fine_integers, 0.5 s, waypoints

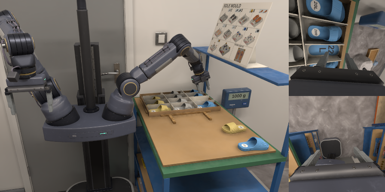R 411 -169 307, 0 0 -100, 0 -100 0, 110. L -175 742 110, 0 35 -94, -5 94 35, 54. Base. Camera 1205 80 642, -92 17 -36, 18 98 0
41078,-16925,30661,31401,-10,-10,11000,-17516,74151,11048,-709,30813,5530,5396,0,0,0

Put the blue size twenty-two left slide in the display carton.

41140,-16938,30639,31418,-7,-15,11000,2574,75015,11524,-168,30072,5569,5420,0,-1,3
